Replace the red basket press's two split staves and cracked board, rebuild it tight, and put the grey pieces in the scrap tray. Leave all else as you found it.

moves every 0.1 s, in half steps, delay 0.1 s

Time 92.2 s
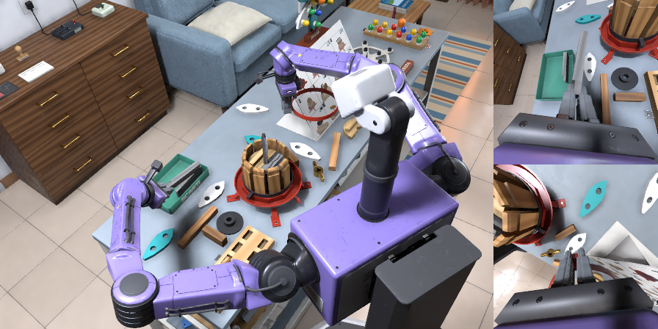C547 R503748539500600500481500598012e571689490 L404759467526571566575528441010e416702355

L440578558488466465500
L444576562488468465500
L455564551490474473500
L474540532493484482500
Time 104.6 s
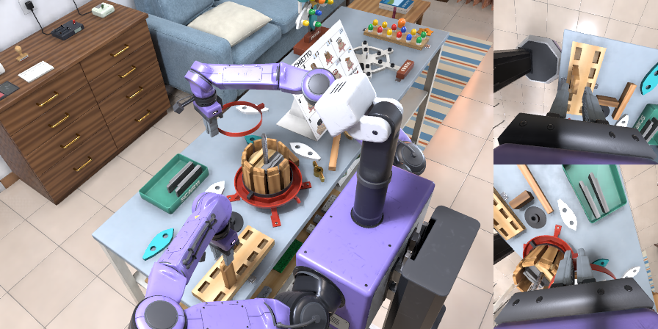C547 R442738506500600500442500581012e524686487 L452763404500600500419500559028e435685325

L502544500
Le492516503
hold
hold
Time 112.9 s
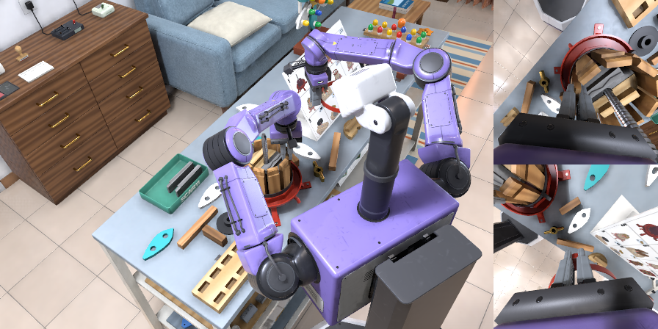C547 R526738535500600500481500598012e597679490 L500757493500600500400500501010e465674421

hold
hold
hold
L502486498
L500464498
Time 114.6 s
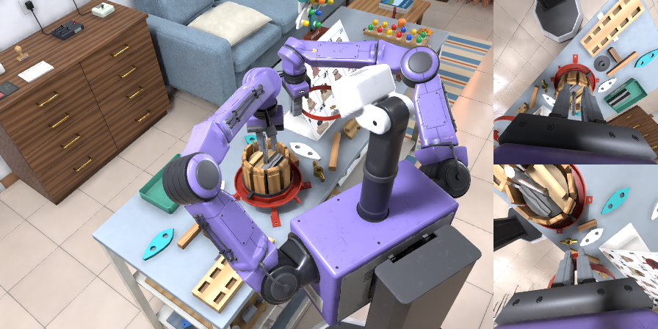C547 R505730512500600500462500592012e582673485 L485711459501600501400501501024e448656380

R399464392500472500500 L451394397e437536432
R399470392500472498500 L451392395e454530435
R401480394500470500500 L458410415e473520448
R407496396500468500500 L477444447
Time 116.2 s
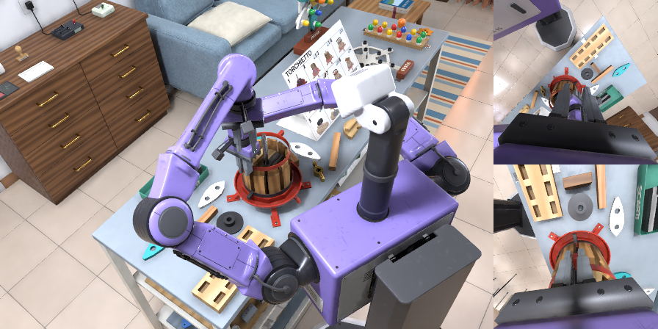C547 R468750473500600500419500559012e551684476 L475688437500600500400500501024e439662367

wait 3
R502498500
hold
hold
R504514500
R504528500
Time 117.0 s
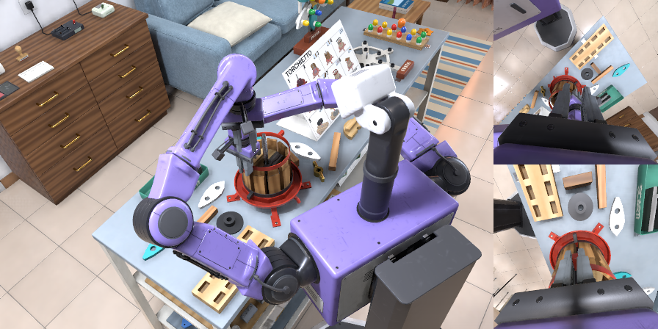C547 R468750473500600500419500559012e551684476 L475688437500600500400500501024e439662367

R504538500
R502536500
R502524500
hold
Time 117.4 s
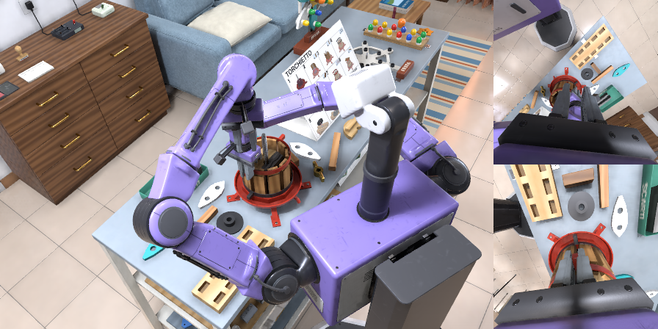C547 R468756473500600500419500559012e551687478 L475688437500600500400500501024e439662367

hold
hold
hold
R500500500498500502523
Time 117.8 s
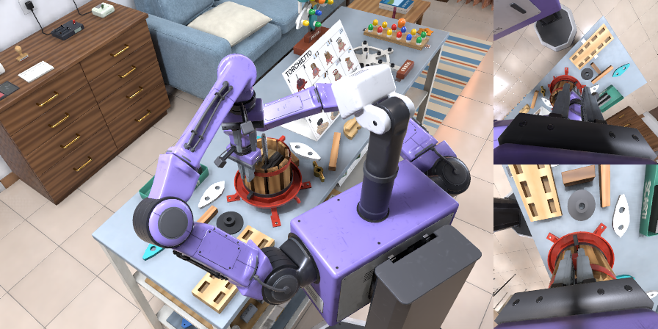C547 R469757473501600501419500559012e551687477 L475688437500600500400500501024e439662367

hold
hold
hold
R500496500
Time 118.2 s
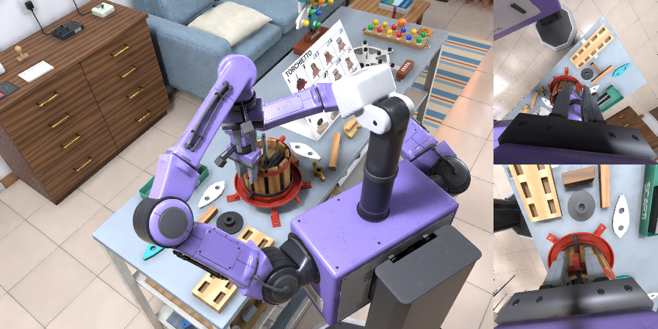C547 R468757473500600500419500559035e551687478 L475688437500600500400500501024e439662367

R504474498
R512448497500502500500
R540426493500506500500e542448499
R570416493500514498500
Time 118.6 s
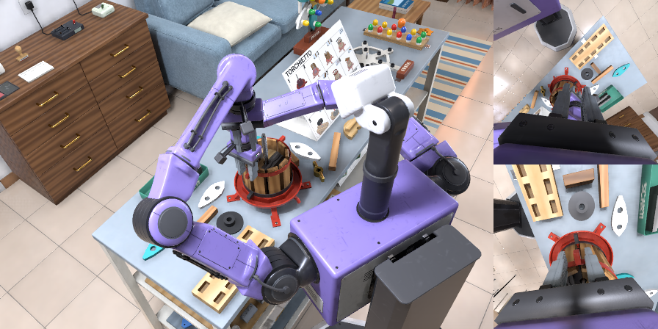C547 R470750473500600500420500560035e554683478 L475688437500600500400500501024e439662367

R600422503502530498500
R618434522504548498500
R626462550504568498500
R625488574506586498500 L502506506
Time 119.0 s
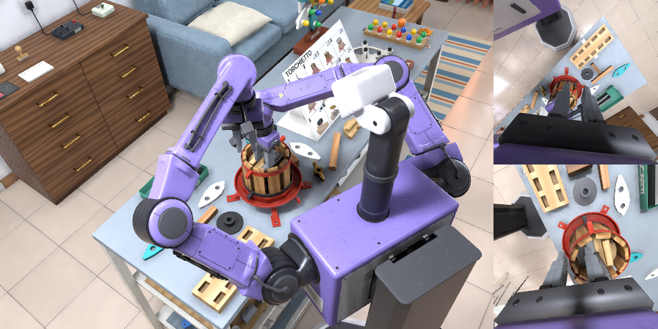C547 R488739475500600502436498577035e571673481 L475688437500600500400500501024e439662367

R618516594506598498500 L513536539496512502500
R611536607508608497500 L525572577492524507500
R606552617508612497500 L535600606488534507500e506516624
R602560624510614499500 L540610620486536507500e513528639
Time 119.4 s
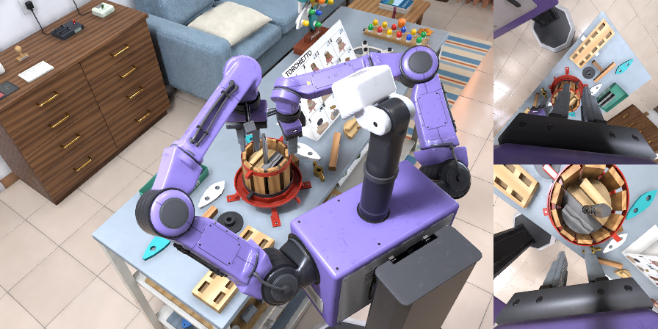C547 R507743492503600505490495599035e588673485 L478697446498600496401498511024e439663378

R598564624512612501500 L542614620486538507500e519540643
R596564622514612501500 L542614618488538505500e531548640
R596564620514612503500 L541612612488538505500e539556636
R596564620514612505500 L539610612488536505500e546564627
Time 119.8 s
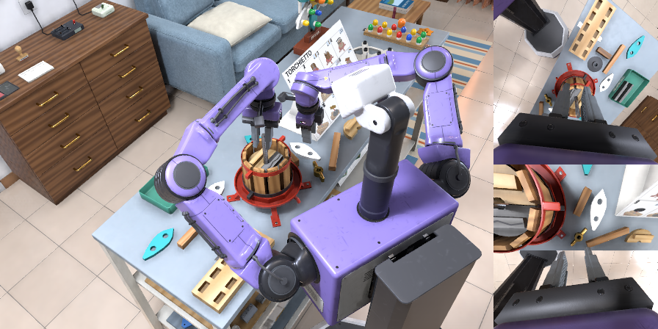C547 R521752510506599508546490588035e597677488 L484714464493599489405497530024e442667396

R596566622516612505500 L537608608488534503500e554570619
R598566624516612507500 L537608604488534503500e561576608
R598566622518612507500 L532606592488534503500e562580596
R596564622519612509500 L527600578490530503500
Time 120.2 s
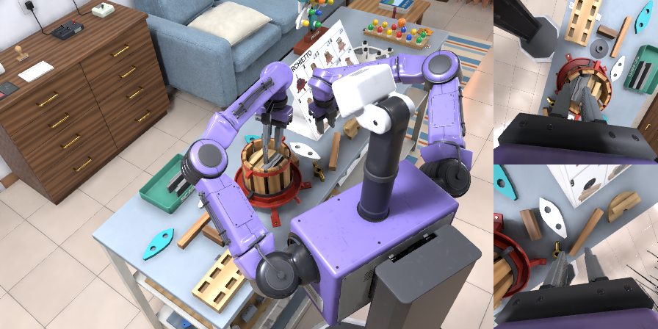C547 R539764533509599512593487533035e606684491 L491734484488598482414499551024e454682421

R596564620521612511500 L517570551494522500500
R596564622521610511500 L510538525
R596564622523610513500 L503512508
R592560614523604513500
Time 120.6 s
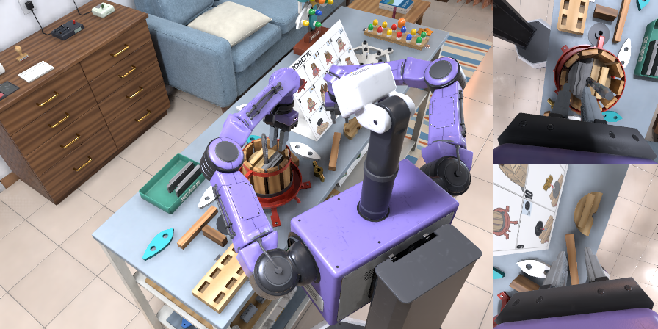C547 R553774551512598516597492477035e609690493 L493743490486597480419501559024e459689428

R565542582517574509500
R537522544510540503500
R513508515
hold
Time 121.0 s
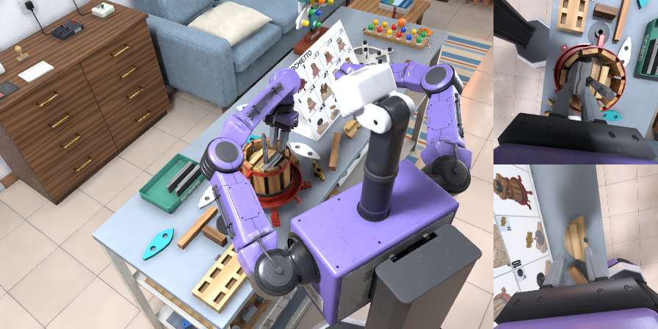C547 R563780564514597518580500440035e609697496 L493743491486597481419500559024e459689428

hold
hold
hold
R502530502500500502500 L494512506
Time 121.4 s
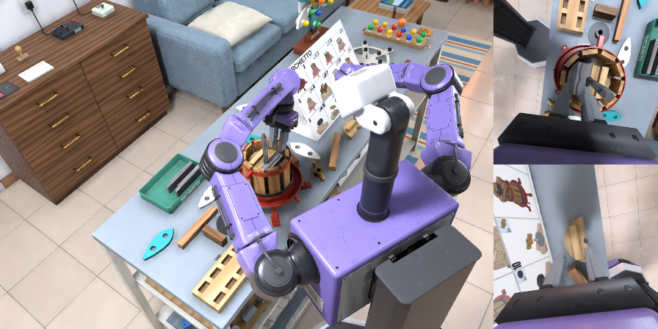C547 R564781564515597519580500440035e609697496 L493743490486597481419500559024e459689428

R502558502 L489526509
R502574500 L489540509
R500568502500498500500 L492548507
R500544500 L498552502e490530507
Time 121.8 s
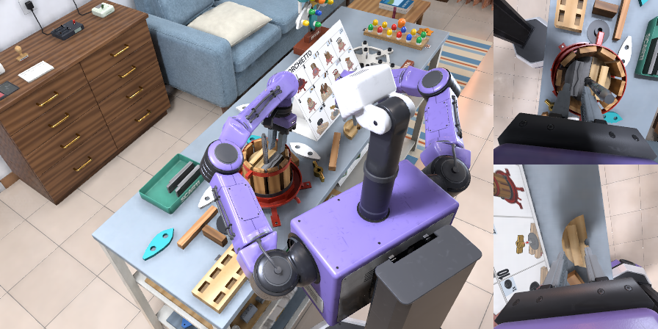C547 R564791564514597519580500440035e607702497 L492749492486597481419500559024e459692429

L500552498e490530507
L500544498e492528507
L500536498e494520504
R500500500 L500524500
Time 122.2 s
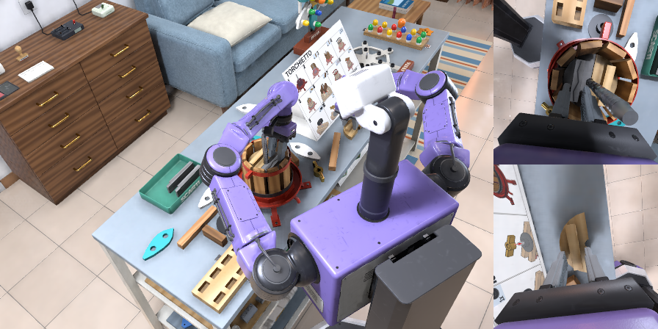C547 R564793564514597519580500440035e607704498 L491756492486597481419500559024e458695429

L500512500
hold
hold
hold
R500500500500500500466 L500502500500500502476
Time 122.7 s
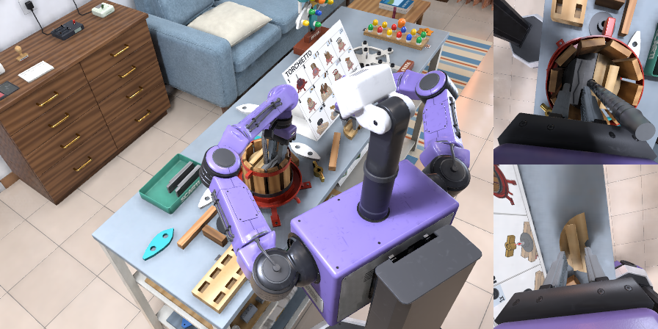C547 R564793564514597519580500440035e607704498 L492758492486597481419500559024e457697430

hold
hold
hold
R496482496498496500500 L500490500
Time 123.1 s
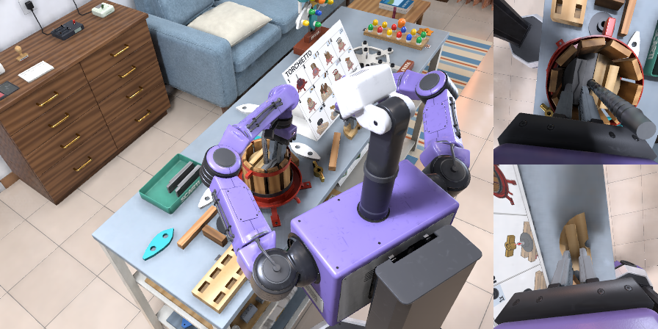C547 R564793564514597519580500440017e607704498 L492758492486597481419500559017e457697430

R491452489496488498500 L500466500
R478422469492470499500 L500442500500500500500
R464404446486446495500 L500426498e509466491
R451400423482424495500e517438477 L500420496e512464493
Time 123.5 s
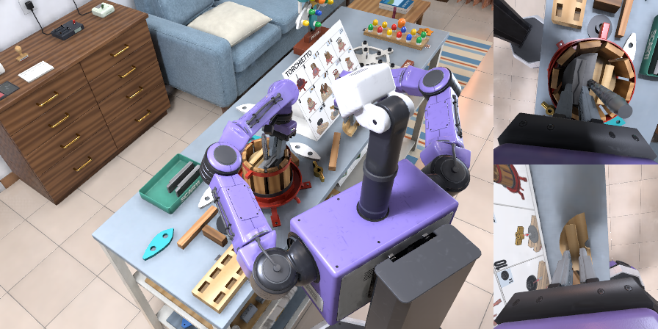C547 R562786562513598518586498449017e608700497 L492752492486597481419500559017e458694429

R442404410478408493500 L500414498e515462491
R435410400476398496500 L498404500e521456491
R431412394476390496500 L498392500
R429414390478386499500 L494380498500504500500
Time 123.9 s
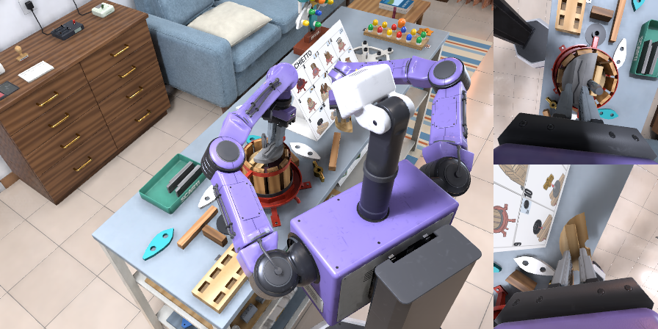C547 R552770547508599511600492500017e611690493 L491737492486597481419500559017e460688428

R427414389478384501500 L486374497500506500500
R426416387480382503500 L464382496500516498500
R424416387482382505500 L430402499502530498500
R424418387485382509500 L400442497502544496500e462478468
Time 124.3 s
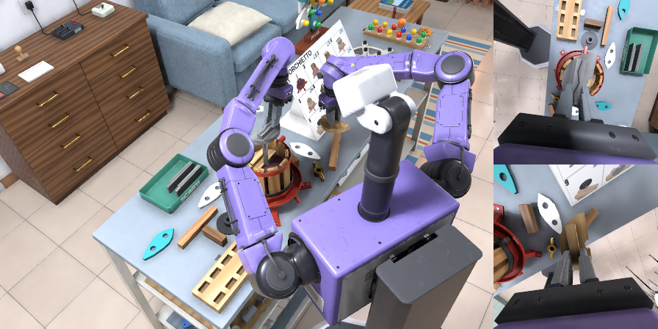C547 R539754526502600502572497569017e611682489 L487715491485597482425501566017e466677424

R423418389485382511500 L375494496504552494500e422504465
R425418389487382515500 L367542495504556494500e393534465
R425418389489382517500 L367574497504558496500e382564468
R421422391491382519500 L369590497504558498500e386584469
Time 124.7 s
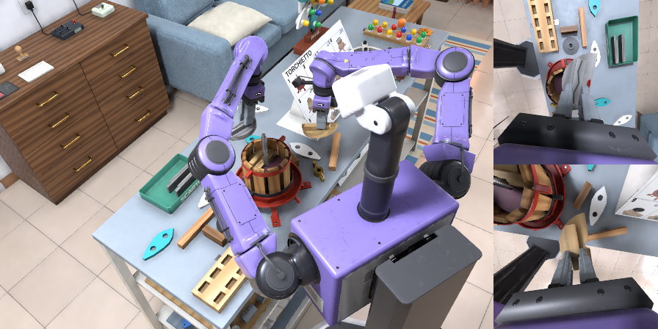C547 R528741510496600495520506598017e609678487 L468716491485598488445502584017e455678419

R415430395493382520500 L373596496504556498500
R408446406493386522500 L375598496502554500500
R397468421496390524500 L375598496502554500500
R390500445498406524500 L375598496502556502500e435598462
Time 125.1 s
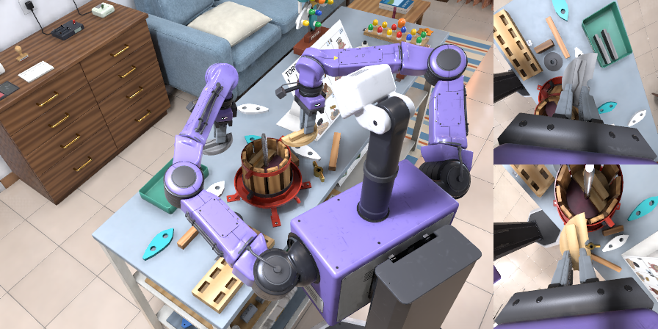C547 R511730492490599486447507585017e600675486 L444734490483598496479500598017e434696412

R392530473499426520500 L375598496502556502500e445598461
R406554498499452514500 L375598496502556504500e455594461
R423568517499472510500 L375598496502554504500e463586458
R447562519 L377596496502554506500e473576462
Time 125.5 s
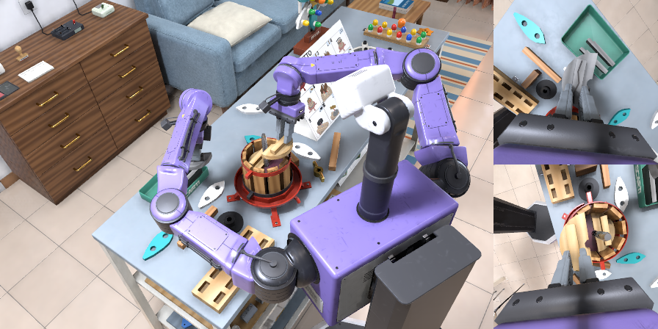C547 R496735489488598482422502562017e588678488 L425749490482598502508500600017e428709408

R471540514500494504500 L381594496502552506500e480564467
L387594495502550506500e486556471
L393592495502548506500e492554476
L406590496503544508500
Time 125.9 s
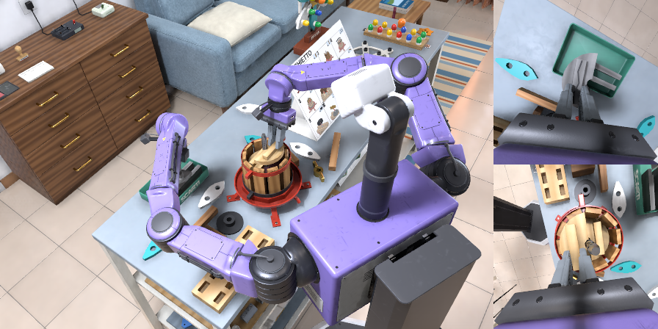C547 R491742491486597481419500559017e582682490 L403767489481598509541499591017e423723401

L420588497503536508500
L444572500502526506500
L470544500
hold
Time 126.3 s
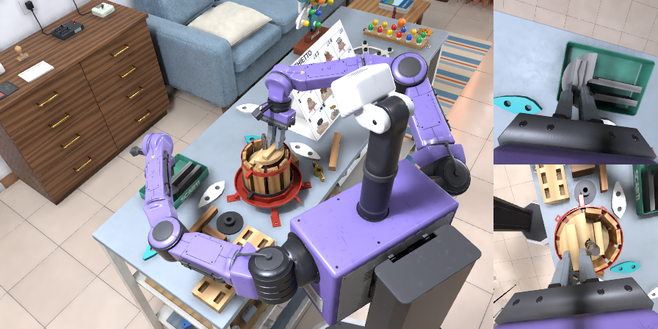C547 R491742491486597481419500559017e582682490 L392780488480597513556500583017e424728400

hold
hold
hold
L500498502
hold
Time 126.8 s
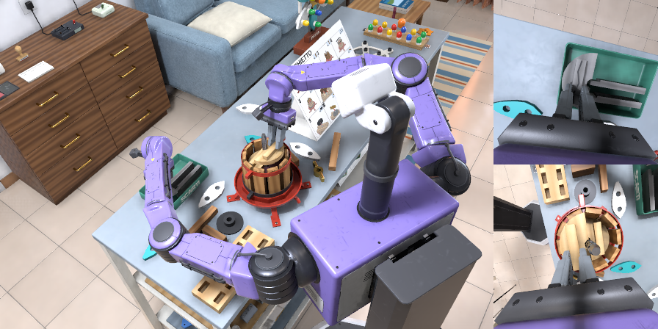C547 R491742491486597481419500559017e582682490 L392781488480597513556500583017e424728400

hold
hold
hold
R500512500 L500518502
R502526500 L500536504500502500500
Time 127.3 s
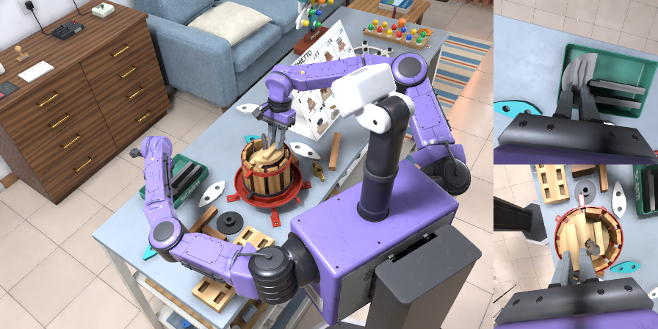C547 R491742491486597481419500559017e582682490 L392781489480597513556500583017e424728400

R502538500 L500550504
R502540502 L500550502
R500540502 L500544500e506522502
R500540500 L500534500
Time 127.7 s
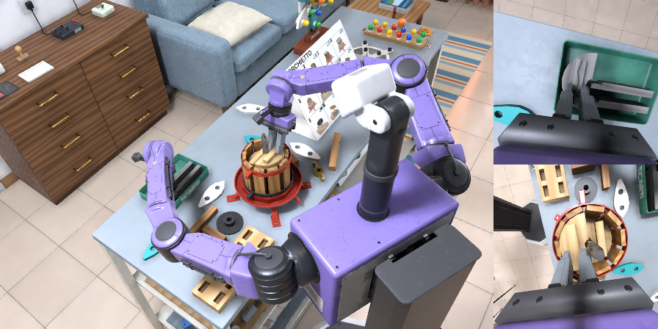C547 R491748491486597481419500559017e582685492 L391789489480597513557500582017e425731401

R500540498 L502520500
R502538500
R502536500
R502532500
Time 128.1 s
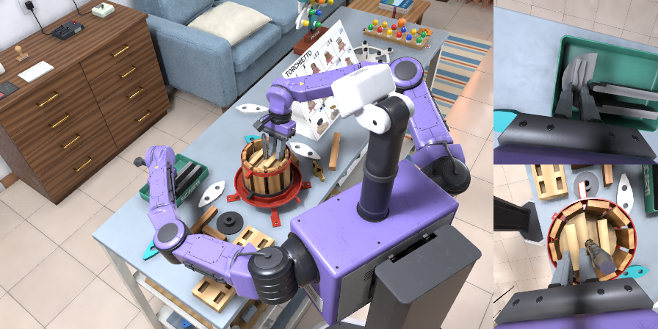C547 R491755491486597481419500559017e581688493 L392792489480597514557500582017e425733401

hold
R500508500
hold
hold
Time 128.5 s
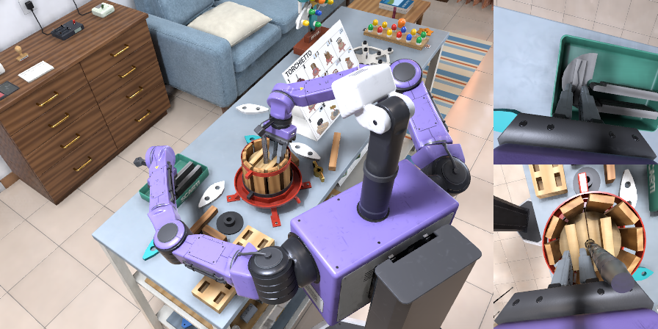C547 R491758491486597481419500559017e581689493 L392792489480597514557500582017e425733401

R500500500500500500514 L500500500500500500515
R500500500500500500505 L500500500500500500511
hold
L498502500
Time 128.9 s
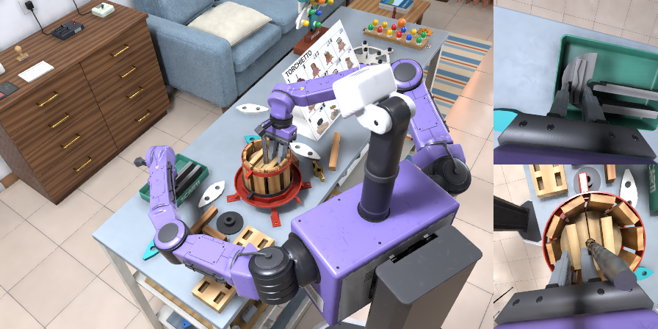C547 R492758491486597481419500559022e581689493 L392792489480597514557500582028e425733401

R498498500 L498498500
R500478500 L500476500
R502454500500502500500 L502452498
R506430498500510498500 L511436491500500498500
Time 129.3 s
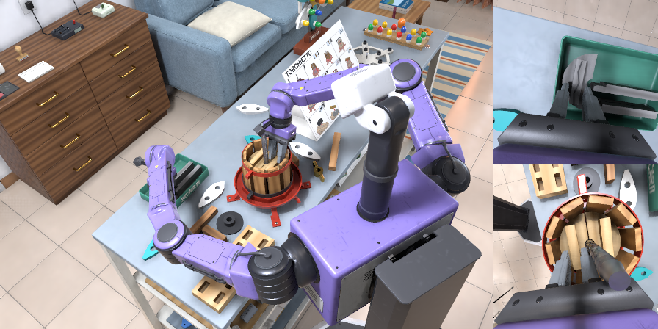C547 R491756491487597481419500559022e581689493 L391790489480597513557500582028e425732401

R516420495498522494500 L525436476498502496500
R529420510497552488500 L551450451495502492500e472490446
R538426534497582480500 L579470427491502489500e469498428
R537454574498602476500 L600488407489502487500e468502416
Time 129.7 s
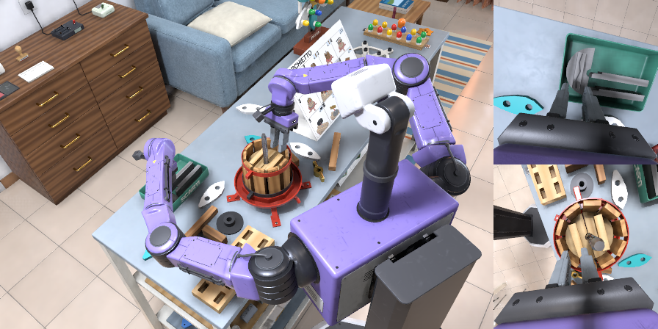C547 R495742493487598483437505577022e585681490 L399780483483598512558500582028e420729393

R529484606498608476500 L609498397487502485500
R518520629501604478500 L615506392487502483500
R509542638501598482500 L617510390487502481500
R506566628503594484500 L619510390485502481500e487492425
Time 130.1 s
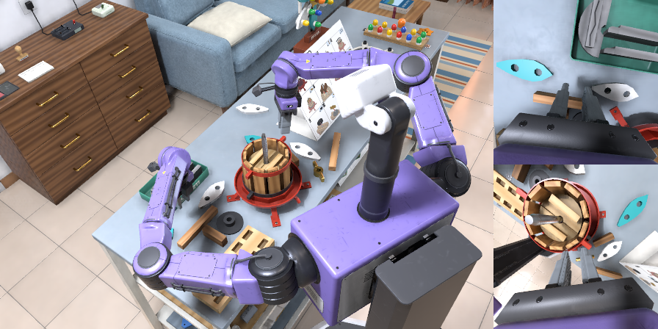C547 R499742512492599489495511599022e582681490 L417780465491599507559500581028e416727378

R503582614505592486500 L613508394487502481500e492492432
R504598592505590486500 L583506424489502487500e495496452
R503606576507588488500 L545504457e499498478
R502614556507582489500
